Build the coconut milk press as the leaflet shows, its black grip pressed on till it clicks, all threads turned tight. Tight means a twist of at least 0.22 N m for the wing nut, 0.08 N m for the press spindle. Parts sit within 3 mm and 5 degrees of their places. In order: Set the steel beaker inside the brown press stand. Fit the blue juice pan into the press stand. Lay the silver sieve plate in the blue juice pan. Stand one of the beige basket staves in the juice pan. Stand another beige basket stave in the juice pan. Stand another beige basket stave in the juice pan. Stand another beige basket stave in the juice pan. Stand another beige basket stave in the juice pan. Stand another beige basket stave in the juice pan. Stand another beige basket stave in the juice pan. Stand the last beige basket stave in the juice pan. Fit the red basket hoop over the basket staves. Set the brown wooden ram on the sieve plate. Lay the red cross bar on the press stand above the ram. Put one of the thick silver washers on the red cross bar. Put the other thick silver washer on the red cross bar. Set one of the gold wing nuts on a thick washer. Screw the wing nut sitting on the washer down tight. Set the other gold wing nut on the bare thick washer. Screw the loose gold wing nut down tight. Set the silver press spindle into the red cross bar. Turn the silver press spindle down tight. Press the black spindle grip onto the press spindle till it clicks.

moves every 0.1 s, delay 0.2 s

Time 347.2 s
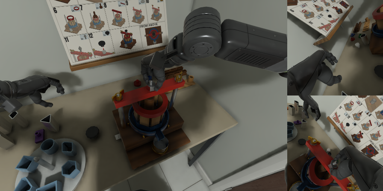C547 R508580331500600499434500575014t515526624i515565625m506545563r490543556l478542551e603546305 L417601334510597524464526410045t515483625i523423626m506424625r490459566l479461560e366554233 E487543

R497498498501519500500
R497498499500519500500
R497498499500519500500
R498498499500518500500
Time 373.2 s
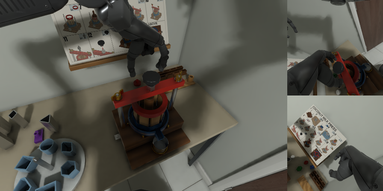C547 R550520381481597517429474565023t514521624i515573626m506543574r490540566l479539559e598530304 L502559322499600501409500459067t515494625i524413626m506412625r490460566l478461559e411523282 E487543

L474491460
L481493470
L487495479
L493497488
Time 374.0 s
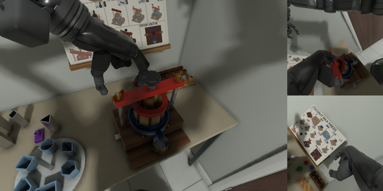C547 R550520381481597517429474565023t514521624i515573626m506543574r490540566l479539559e598530304 L490554303499600501409500459067t515494625i524413626m506412625r490460566l478461559e394520269 E487543

hold
hold
hold
L499499499
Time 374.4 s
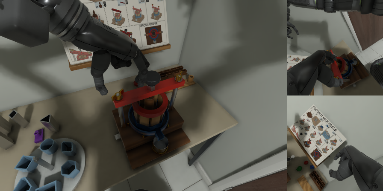C547 R550520381481597517429474565023t514521624i515573626m506543574r490540566l479539559e598530304 L490554302499600501409500459067t515494625i524413626m506412625r490460566l478461559e394520269 E487543

hold
hold
hold
hold
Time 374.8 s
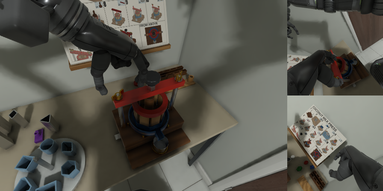C547 R550520381481597517429474565023t514521624i515573626m506543574r490540566l479539559e598530304 L490554303499600501409500459067t515494625i524413626m506412625r490460566l478461559e394520269 E487543

done
